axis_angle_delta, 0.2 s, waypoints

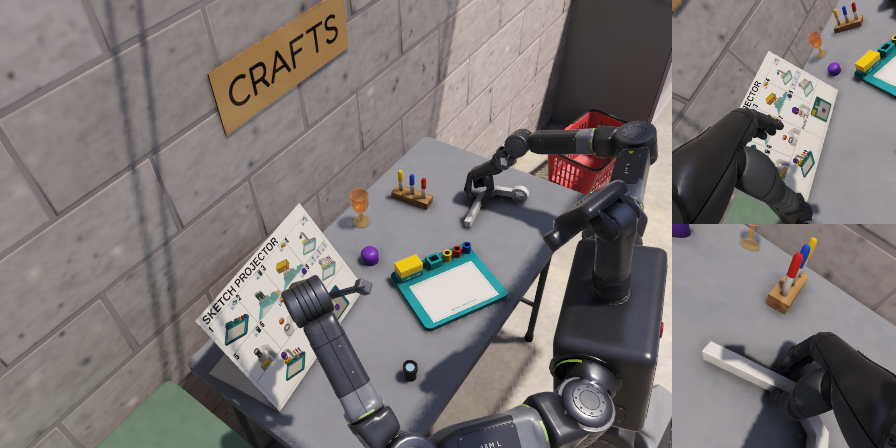R 420 -525 21, -9 26 -96, 99 -5 -11, 12, tips 15 33 124, 23 60 125, 6 60 125, -10 41 57, -21 41 53. L 564 228 314, 0 0 -100, -64 77 0, 96, tips 15 12 123, 21 -106 124, 4 -106 125, -13 -107 122, -28 -104 102. Base. Camera 142 800 1277, 37 -61 -70, -90 -42 -10

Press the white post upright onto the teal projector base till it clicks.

right position: 0.0 0.0 2.7; gripper: 0.0; thumb: 0.4 2.8 -1.2; index: -0.2 -1.5 -0.6; middle: -0.1 -1.3 -0.6; ring: -0.1 0.0 -0.1; little: 0.0 0.1 -0.2
left position: 0.0 0.0 0.0
